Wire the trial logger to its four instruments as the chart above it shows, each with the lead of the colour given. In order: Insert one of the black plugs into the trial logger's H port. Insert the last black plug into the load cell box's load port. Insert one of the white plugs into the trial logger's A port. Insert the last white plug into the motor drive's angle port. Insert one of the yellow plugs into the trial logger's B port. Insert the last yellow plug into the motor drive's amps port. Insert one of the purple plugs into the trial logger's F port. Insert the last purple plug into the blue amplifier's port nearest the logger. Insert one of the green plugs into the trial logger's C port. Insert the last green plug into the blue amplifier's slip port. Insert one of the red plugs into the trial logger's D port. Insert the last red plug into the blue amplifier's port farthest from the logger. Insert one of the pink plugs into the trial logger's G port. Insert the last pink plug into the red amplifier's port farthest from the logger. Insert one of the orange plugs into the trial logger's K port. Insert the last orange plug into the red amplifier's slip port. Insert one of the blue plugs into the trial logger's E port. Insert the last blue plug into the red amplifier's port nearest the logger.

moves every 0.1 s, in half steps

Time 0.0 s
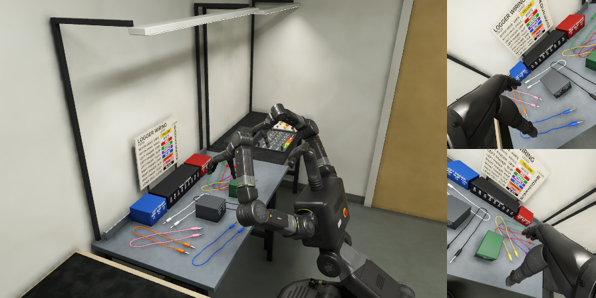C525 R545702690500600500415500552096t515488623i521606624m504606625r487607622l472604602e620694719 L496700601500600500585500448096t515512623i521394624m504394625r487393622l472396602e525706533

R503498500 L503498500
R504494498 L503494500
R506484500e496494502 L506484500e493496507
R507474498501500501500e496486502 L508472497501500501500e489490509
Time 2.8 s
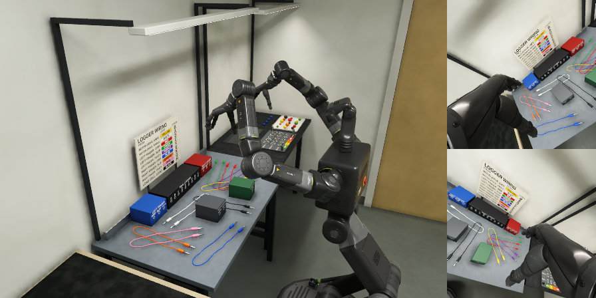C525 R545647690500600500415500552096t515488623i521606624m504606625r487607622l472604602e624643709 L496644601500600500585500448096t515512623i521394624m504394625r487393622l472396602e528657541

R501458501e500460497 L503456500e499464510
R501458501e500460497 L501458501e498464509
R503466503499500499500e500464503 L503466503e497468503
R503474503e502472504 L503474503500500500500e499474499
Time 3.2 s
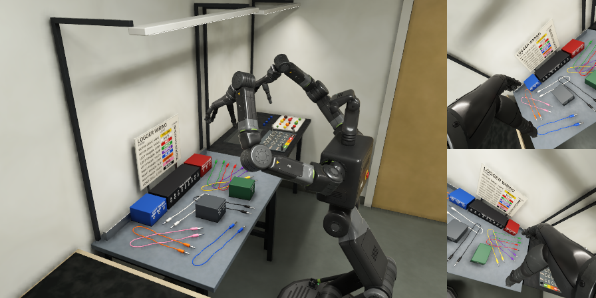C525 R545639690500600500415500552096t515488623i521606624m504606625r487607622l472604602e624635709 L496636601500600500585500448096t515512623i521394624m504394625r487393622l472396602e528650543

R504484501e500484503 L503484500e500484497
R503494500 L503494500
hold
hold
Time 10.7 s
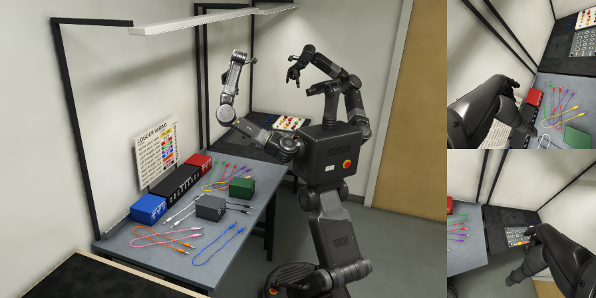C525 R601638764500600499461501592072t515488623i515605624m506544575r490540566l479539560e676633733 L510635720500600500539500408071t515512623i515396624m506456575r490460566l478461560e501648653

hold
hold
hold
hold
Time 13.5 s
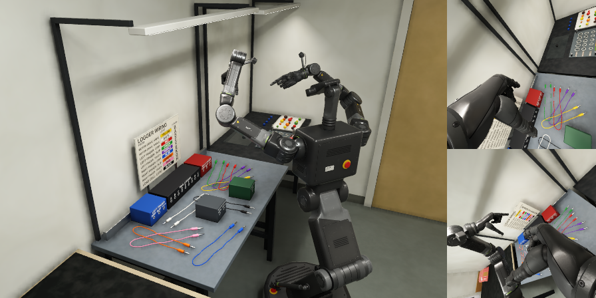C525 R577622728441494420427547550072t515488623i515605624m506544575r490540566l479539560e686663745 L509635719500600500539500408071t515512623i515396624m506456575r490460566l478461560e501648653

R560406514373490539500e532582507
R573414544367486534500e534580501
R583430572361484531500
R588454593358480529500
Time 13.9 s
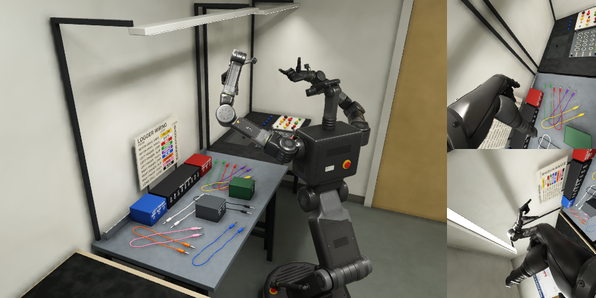C525 R591602737456420459413549496072t515488623i515605624m506544575r490540566l479539560e693678746 L509635719500600500539500408071t515512623i515396624m506456575r490460566l478461560e501648653

R588486609358476526500
R583518617358474523500
R574550618357472522500
R565582610358472520500
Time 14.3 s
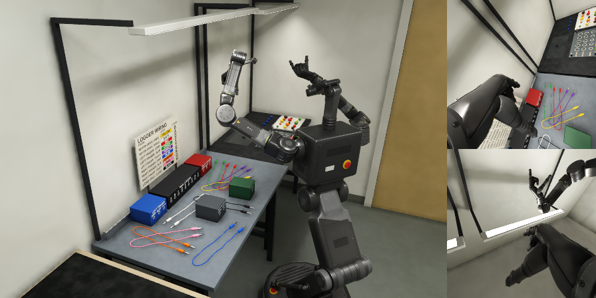C525 R606603760470411533412513453072t515488623i515605624m506544575r490540566l479539560e703692742 L509635719500600500539500408071t515512623i515396624m506456575r490460566l478461560e501648653

R556612593361474520500
R546634571365476518500e542556465
R538654548366480517500e542550462
R531662520372484511500e542540462
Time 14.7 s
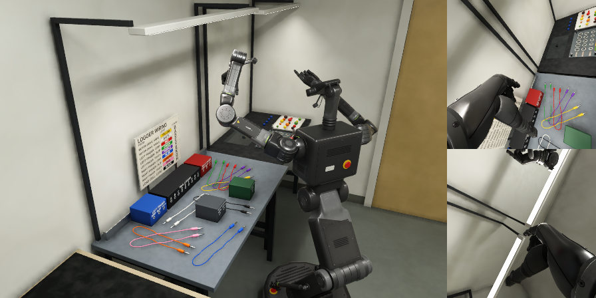C525 R616629780466471589424453455072t515488623i515605624m506544575r490540566l479539560e712703734 L509635719500600500539500408071t515512623i515396624m506456575r490460566l478461560e501648653

R527664497379490506500e538530464
R520666499390500500500e524528473
R513664509403512494500e505526486
R512656511414518487500e491526495
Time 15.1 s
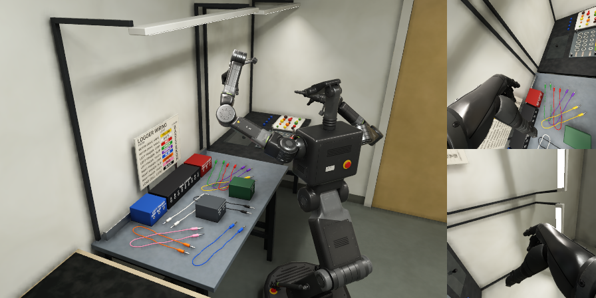C525 R621670782463550578427432509072t515488623i515605624m506544575r490540566l479539560e717709729 L510635719500600500539500408071t515512623i515396624m506456575r490460566l478461560e501648653

R514646502421520486500e489524498
R518636489427520485500e489522498
R522624479434518484500e490520496
R524606470442518483500e490518496
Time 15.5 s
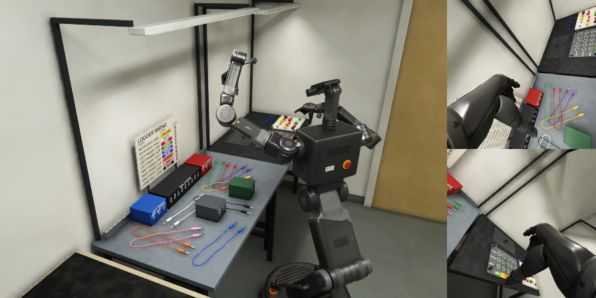C525 R625701780479586546426455549072t515488623i515605624m506544575r490540566l479539560e715714728 L509635719500600500540500408071t515512623i515396624m506456575r490460566l478461560e501648653

R525594466448516483500e490518496
R524580465452514484500e491516498
R522566466460512485500e491514498
R520552469468512487500e494510497
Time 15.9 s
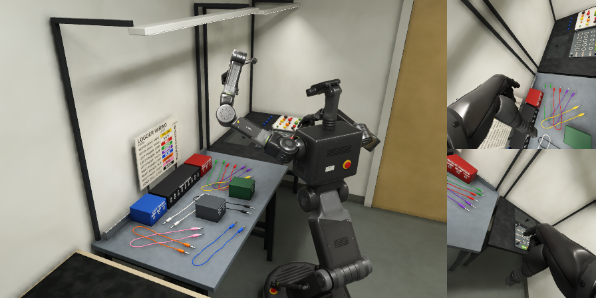C525 R630719772492598516428483568072t515488623i515605624m506544575r490540566l479539560e714718726 L509635719500600500540500408071t515512623i515396624m506456575r490460566l478461560e501648653

R516540474475510489500e494508497
R514532478480506490500e496506499
R509520484485504492500e497504500
R505512488e497504500
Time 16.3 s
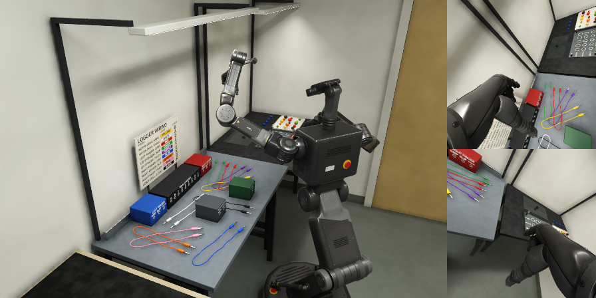C525 R634726767499600501431499573072t515488623i515605624m506544575r490540566l479539560e713719726 L509635719500600500539500408071t515512623i515396624m506456575r490460566l478461560e501648653

hold
R503498497500500500500
hold
hold
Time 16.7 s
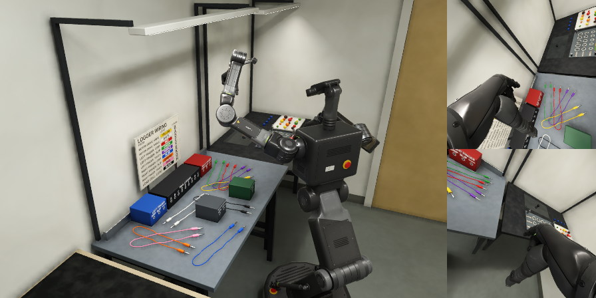C525 R634726767500600500432500573072t515488623i515605624m506544575r490540566l479539560e713719726 L509635719500600500539500408071t515512623i515396624m506456575r490460566l478461560e501648653

hold
hold
hold
R500496497
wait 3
R501498499
hold
hold
Ri500498501 L501500496i500501500
Rt500506502i500488502 L500510492501506499500t500494501i500506501e489508485
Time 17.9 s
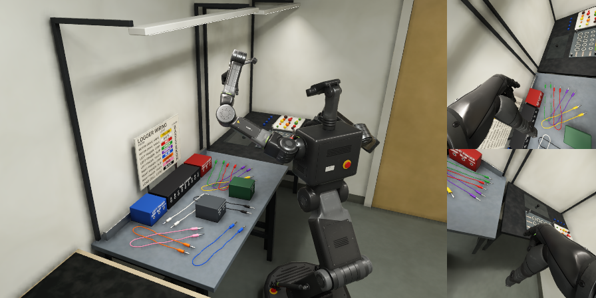C525 R634726766500600500432500573072t515488623i515605624m506544575r490540566l479539560e713719726 L509635719500600500539500408070t515512623i515397625m506456575r490460566l478461560e501649653

Rt500511501i500483499 L499526486503514497500t500489502i500511501e478516464
Rt500511501i500486497 L496548475504528496500t500488501i500509500e464532441
Rt500510500i500490490 L495570463504538493500t500489499e458552427
Rt500509496i501490484 L493590454505546488500t500490493i500507490
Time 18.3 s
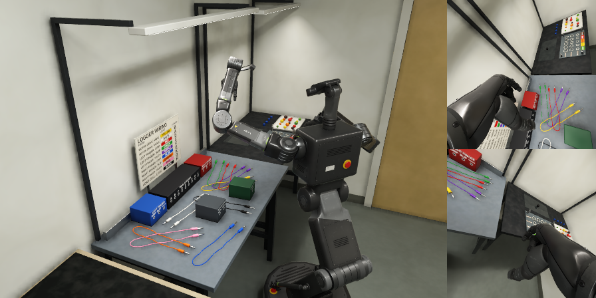C525 R634726767500600500432500573050t515500625i515586621m506544575r490540566l479539560e713719726 L509644715503600502523501403051t515499624i515410626m506456575r490460566l478461560e494655643

Rt500511489i501489486 L494606446505550488500t500489486i500509485
Rt500512483i501490492 L497612444504546490500t501489484i501510483
Rt500509486i501491499 L500612443502538491500t501490488i501509490
Rt501511492i501495500 L504610442498528493500t501488494i501510496
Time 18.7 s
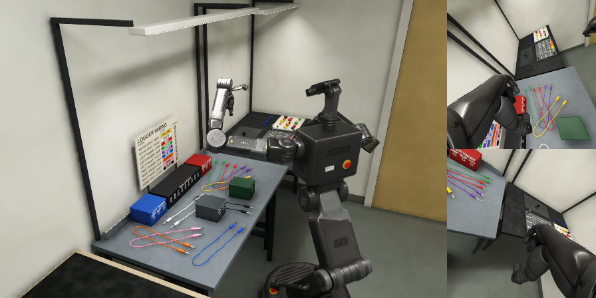C525 R634726766500600500432500573028t516515609i517572608m506544575r490540566l479539560e713719726 L508667705510599502492503400030t517485608i516423609m506456575r490460566l478461560e488672624

Rt501506499i500499500 L505610440497522494500t499498499i499501500m500500499
Rt500506498i501493497m500500498r500500499l500501499 L507610442498518496500t500488497i501510496m500500497r500500498l501499498
Rt500499499i500499500m500500499r500500501 L505612440498518496500t500498500i500503500m500501500r500501500l501500500
Rt500502499r500500501 L505610440498516496500m500500501r500500501
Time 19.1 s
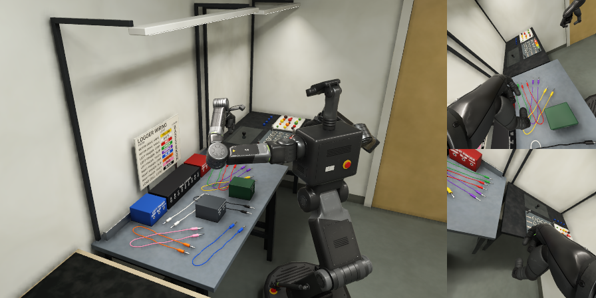C525 R634726766500600500432500573018t516522606i517567606m506544573r490540566l479539559e713719726 L509690693513599499478502402015t516474606i517432606m506456573r490460565l479461559e490679602

Rt501502500m500500501r500500501 L504612442496516496500t501502501l500500501
Ri500500501l500499501 L506610443497516497500t500496499i501506498m500500499r500500499l500500499
Rt501508498i502491497m500500499r500500498l500500499 L506612443497516497500t501487496i502514494m500500497r500500497l500500497
Rt500501500i500500499m500500501r500500499l501500500 L506610443497516497500t501500500i500499500m500500501r499500500l500500501
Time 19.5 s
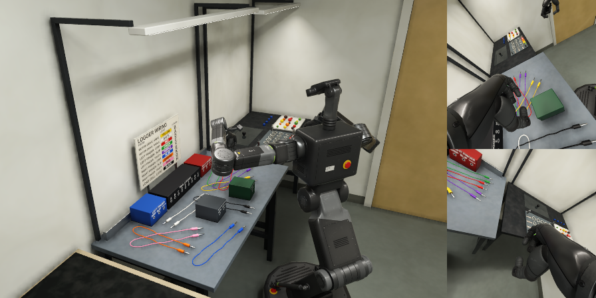C525 R634726766500600500432500573015t517525606i518567608m506544574r490540566l478539559e713719726 L510713680515599495467501405009t517471605i518437606m506457573r490460565l479461558e497676585

Ri500502500 L507610442497514497500t500504501m500500502r500500501l500500501e527488452
Ri499505502m500500501l500500501 L510610441499512499500m500500502r500500502
L511608440499508499500
L512608438
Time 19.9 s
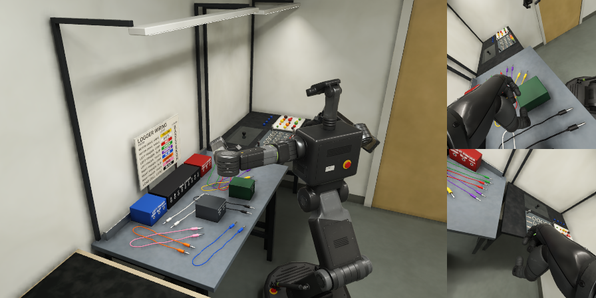C525 R634726766500600500432500573016t517525606i517569608m506544575r490540566l478539559e713719726 L512736668516598493459500409016t517475606i517431608m506457574r490460566l479461559e502673576

L515608438500502500500
L515604441501502501500
L514602440
L511592446
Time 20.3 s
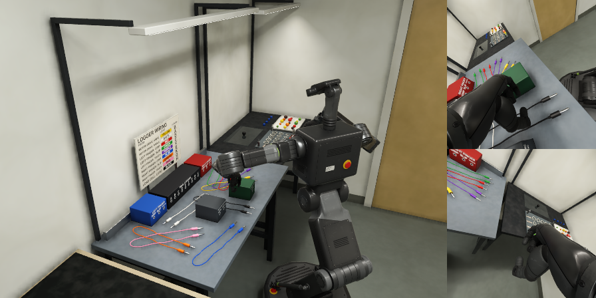C525 R634726766500600500432500573017t517525606i517569608m506544575r490540566l478539560e713719726 L515756657516598493458500409016t517475606i517431608m506457574r490460566l479461559e504671573

L512578454500502500500
L510558468
L505536480
L502516491
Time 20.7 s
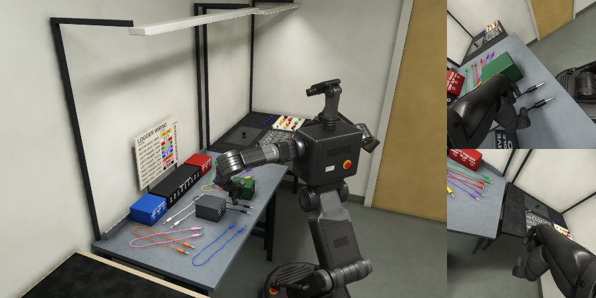C525 R634726766500600500432500573017t517525606i517569608m506544575r490540566l478539560e713719726 L517771648516598493457500410016t517475606i517431608m506457574r490460566l479461559e504673574

hold
hold
L501498501
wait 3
R502500504 L500498503
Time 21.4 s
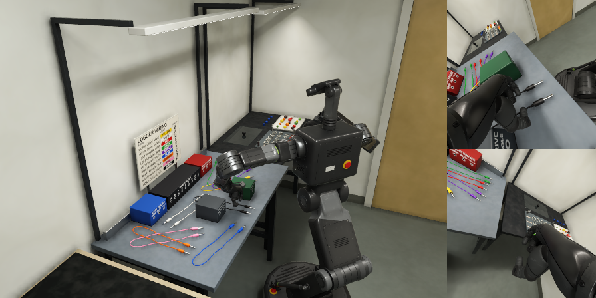C525 R634726766500600500432500573017t517525606i517569608m506544575r490540566l478539560e713719726 L517772647516598493457500409016t517475606i517431608m506457574r490460566l479461559e503673574

hold
hold
L501498501
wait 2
L503502500
L508506497500502503500
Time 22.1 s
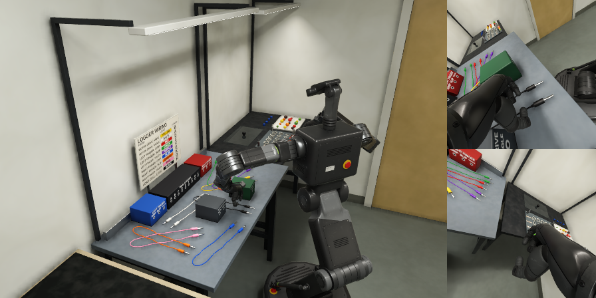C525 R634726766500600500432500573017t517525606i517569608m506544575r490540566l478539560e713719726 L517772647516598493458500409016t517475606i517431608m506457574r490460566l479461559e503673574

L515514495500504503500
L521520492500506500500
L521526492500506500500
L521528492500506500500
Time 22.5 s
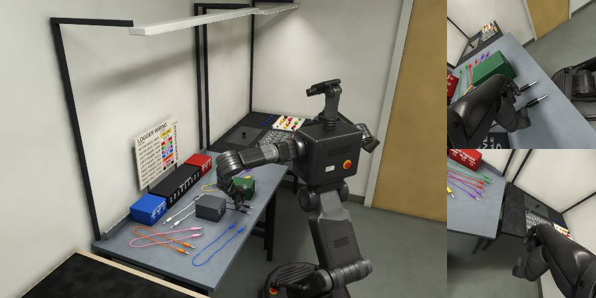C525 R634726766500600500432500573017t517525606i517569608m506544575r490540566l478539560e713719726 L520776646515599492454500411016t517475606i517431608m506457574r490460566l479461559e502674576

L517528493
L511524497500502500500
L506516500
L503510500
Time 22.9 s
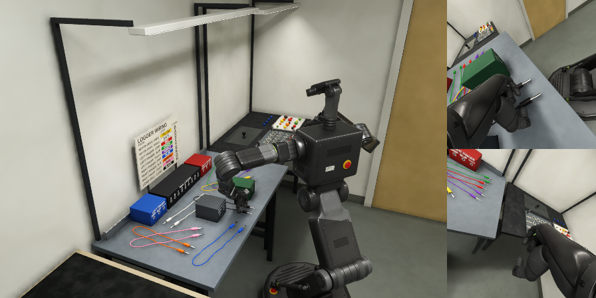C525 R634726766500600500432500573017t517525606i517569608m506544575r490540566l478539560e713719726 L523781645515599492453500412016t517475606i517431608m506457574r490460566l479461559e500676578

hold
hold
hold
L501500501
L501502501
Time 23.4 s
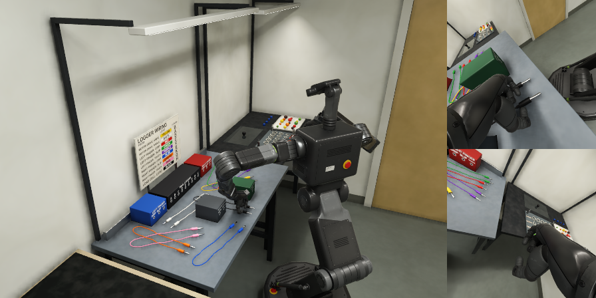C525 R634726766500600500432500573017t517525606i517569608m506544575r490540566l478539560e713719726 L523782645515599492453500412016t517475606i517431608m506457574r490460566l479461559e500676579

L499504501
L499506501
L501506501
L501506501
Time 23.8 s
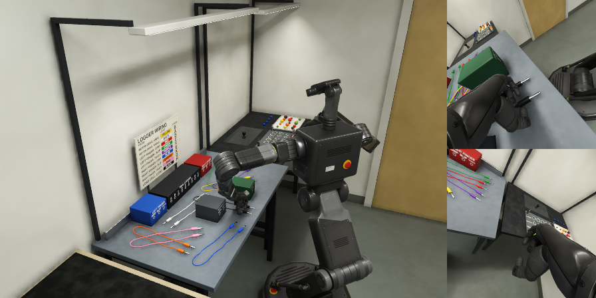C525 R634726766500600500432500573017t517525606i517569608m506544575r490540566l478539560e713719726 L523783645515599492453500412016t517475606i517431608m506457574r490460566l479461559e500677580

L500504500
L499504501
L500506503
L500506503
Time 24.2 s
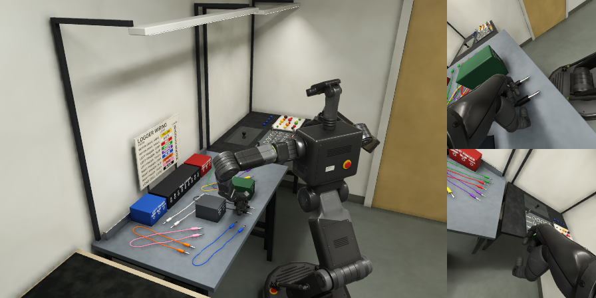C525 R634726766500600500432500573017t517525606i517569608m506544575r490540566l478539560e713719726 L523785645515599492453500412016t517475606i517431608m506457574r490460566l479461559e499678580

L501504501
L501504501
L501506501
L501498501
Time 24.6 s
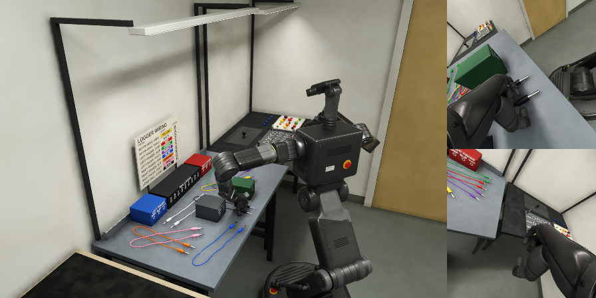C525 R634726766500600500432500573017t517525606i517569608m506544575r490540566l478539560e713719726 L523786645515599492453500412016t517475606i517431607m506457574r490460566l479461559e499678581

hold
hold
hold
hold
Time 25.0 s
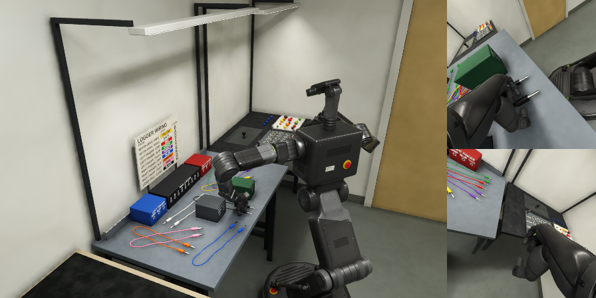C525 R634726766500600500432500573017t517525606i517569608m506544575r490540566l478539560e713719726 L523786645515599492453500412016t517475606i517431608m506457574r490460566l479461559e499678581

hold
hold
L500500500t500498500i500502500
Lt501493498i501507498m500500498r500500498l500500499
Lt501485495i502513494m500500497r500500497l501500497
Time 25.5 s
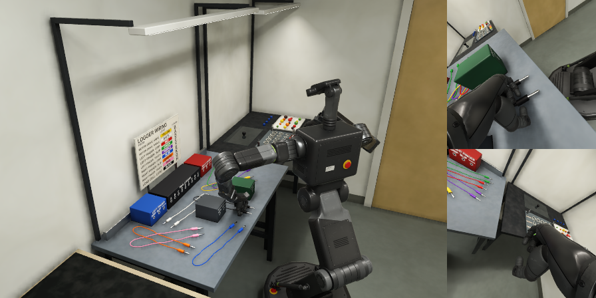C525 R634726766500600500432500573017t517525606i517569608m506544575r490540566l478539560e713719726 L523786644515599492453500412010t517471605i518435607m506457573r490460565l479461559e499678581

Lt502478490i504520489m500500497r500500497
Lt502480490i503518490m500500497r500500497l501499497
Lt502485493i503514493m500500497r500500497l501500497
Lt501490496i501511496m500500497r500500497l500500498
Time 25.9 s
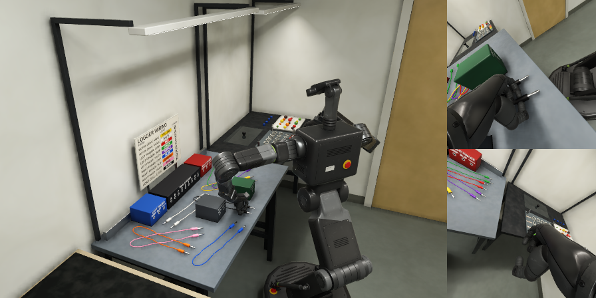C525 R634726766500600500432500573017t517525606i517569608m506544575r490540566l478539560e713719726 L523786645515599492453500412000t518463604i518440605m506457569r490460561l479461555e499678581

Lt501495498i500508497m500500497r500500497l500500498
Lt501497498i501506497m500500497r500500497l500500498
Lm500500497l500499498
Lt501492497i502509496m500500497r500499498l500499498
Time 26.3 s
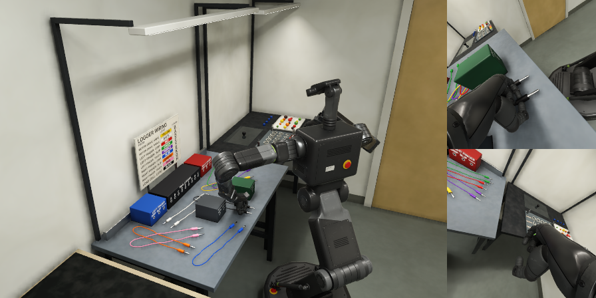C525 R634726766500600500432500573017t517525606i517569608m506544575r490540566l478539560e713719726 L523786645515599492453500412001t518464604i518441606m506457565r491460558l479460552e499678581

hold
Lt500491497m500499498l500499499
L500498500i501509496r499499499l500499499
L500494500
